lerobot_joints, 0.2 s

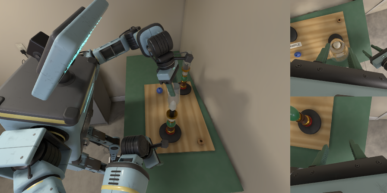R joints 113 57 -97 135 -115 73 64, 430 -192 953, 38 14 -92, 31 -95 -1, 59. L joints 128 16 -78 88 -89 94 46, 528 11 1165, 28 -15 -95, -45 -89 0, 47. Torso joints 440. Base. Camera 419 -413 1598, -3 68 -74, 100 -4 -8
{"right_j1.pos": 113.3, "right_j2.pos": 56.6, "right_j3.pos": -97.1, "right_j4.pos": 134.9, "right_j5.pos": -115.4, "right_j6.pos": 73.4, "right_j7.pos": 64.3, "right_grip.pos": 54, "left_j1.pos": 128.2, "left_j2.pos": 16.3, "left_j3.pos": -77.8, "left_j4.pos": 88.0, "left_j5.pos": -88.9, "left_j6.pos": 93.7, "left_j7.pos": 46.0, "left_grip.pos": 42, "t1.pos": 439.7, "forward.pos": 0.0, "left.pos": 0.0, "turn_left.pos": 0.0}

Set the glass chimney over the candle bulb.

{"right_j1.pos": 113.1, "right_j2.pos": 56.6, "right_j3.pos": -97.2, "right_j4.pos": 134.8, "right_j5.pos": -115.6, "right_j6.pos": 73.3, "right_j7.pos": 64.4, "right_grip.pos": 54, "left_j1.pos": 125.9, "left_j2.pos": 17.5, "left_j3.pos": -80.6, "left_j4.pos": 91.2, "left_j5.pos": -90.7, "left_j6.pos": 90.3, "left_j7.pos": 47.6, "left_grip.pos": 38, "t1.pos": 440.5, "forward.pos": 0.0, "left.pos": 0.0, "turn_left.pos": 0.0}
